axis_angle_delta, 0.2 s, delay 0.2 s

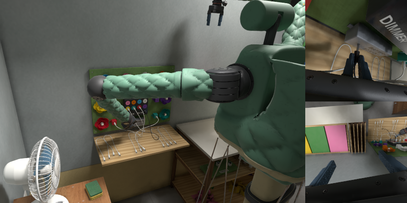R 659 -337 884, 0 0 -100, 0 100 0, 110. L 843 227 98, 51 -50 -70, -15 -85 50, 12. Base. Camera -402 910 906, 76 -53 -38, -56 -83 5

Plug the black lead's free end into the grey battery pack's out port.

right position: 0.0 0.0 0.0
left position: 1.9 -0.3 0.0; rotation: -0.07 -0.66 0.75 0.6; gripper: 0.0
base: 0.0 0.0 0.0
